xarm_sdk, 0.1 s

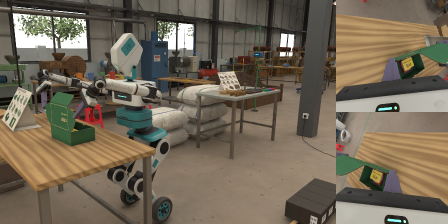R 629 -215 198, 29 57 -77, 19 -82 -54, 0. L 632 197 197, 27 -57 -77, -20 -82 54, 0. Base. Camera 1410 1633 556, -72 -67 -21, -68 73 0
right.set_servo_cartesian([629.1, -214.6, 198.0, -145.1, -20.1, -0.7])
right.set_gripper_position(0)
left.set_servo_cartesian([632.3, 197.3, 197.5, 145.3, -19.9, -0.5])
left.set_gripper_position(0)
base.move(0.0, 0.0, 0.0)

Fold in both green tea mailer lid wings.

right.set_servo_cartesian([620.0, -213.1, 197.9, -145.0, -20.1, -0.6])
right.set_gripper_position(1)
left.set_servo_cartesian([623.1, 195.3, 197.4, 145.2, -19.9, -0.5])
base.move(0.0, -0.1, 0.0)
